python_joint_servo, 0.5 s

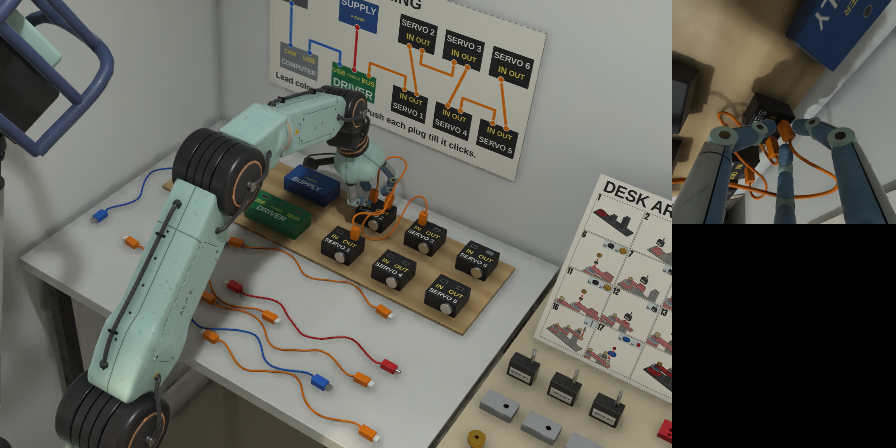R joints -3 23 72 -9 48 6, 673 7 66, 40 -8 -91, 92 4 39, 26, tips 0 -19 146, 17 10 147, -20 14 148. Torso joints 56. Base. Camera -564 -673 1152, 66 40 -64, 56 -83 5
arm.servo_j([-0.054, 0.409, 1.253, -0.157, 0.843, 0.106])
arm.gripper.move(0.026)
arm.move_thumb(0.000, -0.019, 0.146)
arm.move_index(0.017, 0.010, 0.147)
arm.move_middle(-0.020, 0.014, 0.148)
torso.move(0.056)
base.move(0.000, 0.000, 0.000)

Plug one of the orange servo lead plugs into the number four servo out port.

arm.servo_j([-0.075, 0.334, 1.244, -0.196, 0.981, 0.254])
arm.gripper.move(0.023)
arm.move_thumb(0.000, -0.019, 0.147)
arm.move_middle(-0.017, 0.009, 0.147)
